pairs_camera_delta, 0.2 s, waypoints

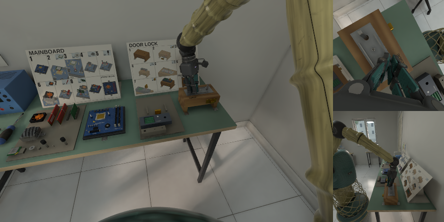R 137 -112 760, 22 82 54, -57 55 -61, 8. Camera 1343, 0 -74 -68

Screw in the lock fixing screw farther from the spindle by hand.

position x=+0 y=-2 z=+0 rotation rx=+0.0 ry=-5.2 rz=-4.0 grip=+15
